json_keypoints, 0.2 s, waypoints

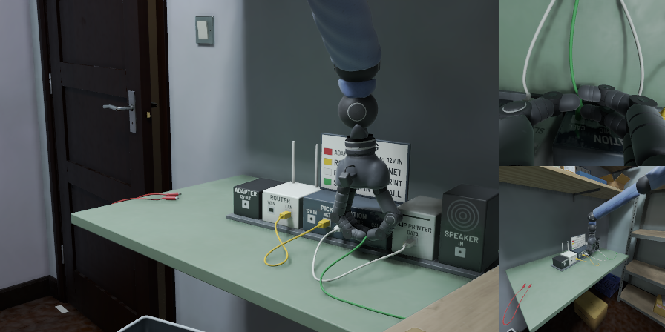R 859 -392 42, 6 -8 -99, -26 96 -10, 0, tips 0 -14 159, 15 4 159, -15 9 160. Base. Camera -68 -1240 474, 58 78 -22, 80 -60 0
{"arm": {"points": [851.4, -382.2, 161.0, 861.2, -401.7, 42.6, 856.1, -382.5, 40.6], "thumb": [0.0, -14.1, 158.6], "index": [15.2, 3.9, 158.6], "middle": [-15.2, 9.0, 160.0]}, "base": [0.0, 0.0, 0.000]}

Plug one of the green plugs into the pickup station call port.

{"arm": {"points": [847.1, -383.6, 159.9, 856.6, -403.1, 41.4, 851.5, -383.9, 39.5], "thumb": [0.0, -9.1, 155.9], "index": [15.2, 2.1, 157.6], "middle": [-15.2, 4.1, 157.9]}, "base": [0.1, 0.0, 0.000]}
